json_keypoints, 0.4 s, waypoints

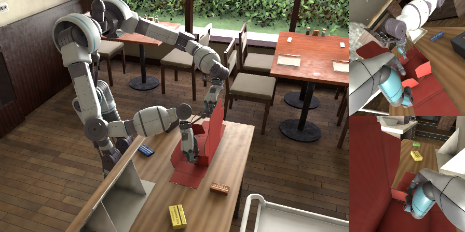R 723 -313 43, 38 12 -92, -1 -99 -13, 0, tips 23 49 132, 28 69 134, 9 56 79. L 716 -19 130, 14 -16 -98, 6 99 -15, 26, tips 24 -26 133, 25 -90 135, 8 -54 93. Base. Camera 1056 -1508 1111, -30 78 -54, 94 35 -1
{"right": {"points": [677.0, -327.2, 152.6, 722.8, -303.1, 43.9, 722.6, -322.9, 41.2], "thumb": [23.4, 49.5, 131.7], "index": [27.6, 68.6, 133.7], "middle": [8.7, 55.6, 78.8]}, "left": {"points": [699.2, 0.3, 246.8, 717.7, 3.9, 126.1, 714.8, -41.7, 133.1], "thumb": [23.8, -25.7, 133.1], "index": [24.7, -90.3, 135.3], "middle": [8.4, -54.4, 92.7]}, "base": [0.0, 0.0, 0.000]}

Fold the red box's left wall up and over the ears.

{"right": {"points": [677.3, -314.4, 140.1, 722.0, -301.0, 29.1, 721.7, -321.4, 28.4], "thumb": [27.8, 68.1, 121.3], "index": [31.4, 51.4, 123.7], "middle": [8.7, 55.2, 79.0]}, "left": {"points": [715.5, 76.6, 212.5, 729.4, 70.5, 91.3, 728.0, 25.5, 102.2], "thumb": [24.0, -25.5, 133.1], "index": [24.8, -90.3, 135.2], "middle": [8.4, -54.4, 92.1]}}
